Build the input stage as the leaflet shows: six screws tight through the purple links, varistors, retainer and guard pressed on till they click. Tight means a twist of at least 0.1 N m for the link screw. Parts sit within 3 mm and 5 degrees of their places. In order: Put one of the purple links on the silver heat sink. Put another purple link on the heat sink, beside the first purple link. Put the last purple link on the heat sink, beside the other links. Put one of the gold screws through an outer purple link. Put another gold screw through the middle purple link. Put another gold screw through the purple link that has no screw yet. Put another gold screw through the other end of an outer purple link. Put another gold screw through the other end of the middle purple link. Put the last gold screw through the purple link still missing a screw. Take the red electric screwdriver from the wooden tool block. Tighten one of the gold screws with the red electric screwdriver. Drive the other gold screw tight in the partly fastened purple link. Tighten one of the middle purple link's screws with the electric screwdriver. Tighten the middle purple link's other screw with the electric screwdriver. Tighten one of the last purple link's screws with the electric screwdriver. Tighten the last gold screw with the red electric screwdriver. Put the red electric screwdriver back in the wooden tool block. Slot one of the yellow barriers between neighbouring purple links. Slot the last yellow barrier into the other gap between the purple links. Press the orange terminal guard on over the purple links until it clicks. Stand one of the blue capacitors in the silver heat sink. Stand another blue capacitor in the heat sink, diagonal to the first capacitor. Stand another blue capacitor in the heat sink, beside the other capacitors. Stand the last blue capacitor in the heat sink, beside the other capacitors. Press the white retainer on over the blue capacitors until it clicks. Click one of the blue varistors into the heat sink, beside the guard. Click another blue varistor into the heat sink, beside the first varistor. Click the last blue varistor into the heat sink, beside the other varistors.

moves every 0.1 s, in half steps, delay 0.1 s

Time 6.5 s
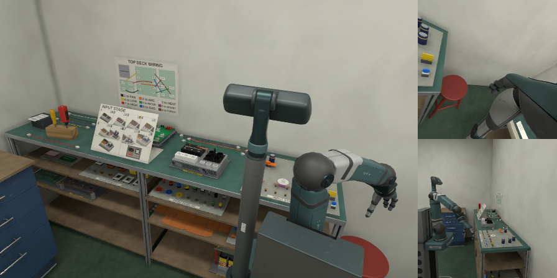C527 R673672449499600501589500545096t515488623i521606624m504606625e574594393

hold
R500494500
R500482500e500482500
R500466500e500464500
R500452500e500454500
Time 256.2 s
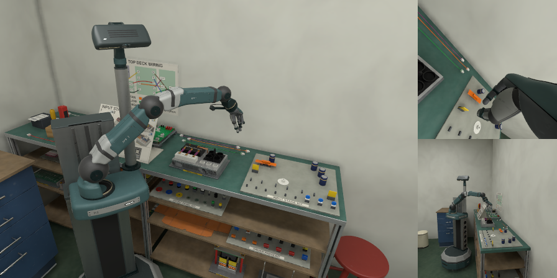C527 R548648570523595477555507583004t515533625i516560625m506544574e447599509

E526492
E558481
E593470
E620461
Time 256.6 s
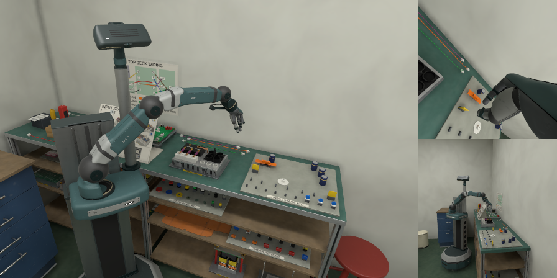C527 R548648570523595477555506583004t515533625i516560625m506544574e447599509

E632458
E626460
E602467
E566479
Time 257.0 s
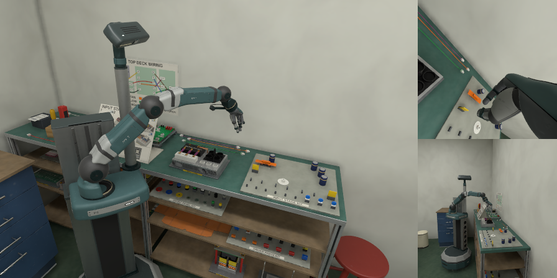C527 R548648570523595477555506583004t515533625i516560625m506544574e447599509

hold
hold
hold
hold
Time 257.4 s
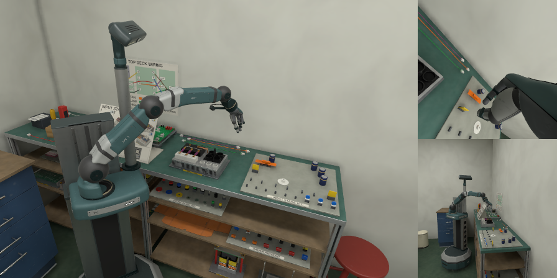C527 R548648570523595477555507583004t515533625i516560625m506544574e447599509

hold
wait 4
R518534501499494490500
R536570502499488480500
R548598503498484472500
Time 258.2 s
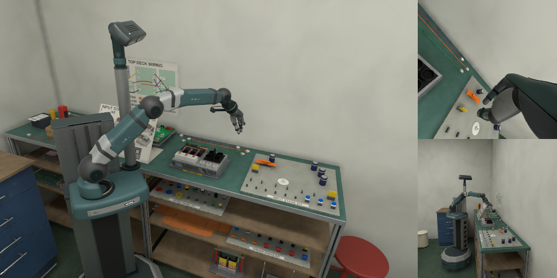C527 R551654570530593478552504585004t515533625i516560625m506544574e448600509

R552602503498484468500
R554606501496484468500
R556608501496486466500
R558610499496486466500
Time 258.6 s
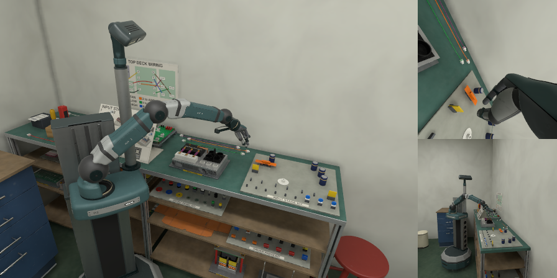C527 R563675571551583480542496590004t515533625i516560625m506544574e453607511

R556606497494488466500
R550594497494490468500
R540580498495492474500
R524546499497496484500
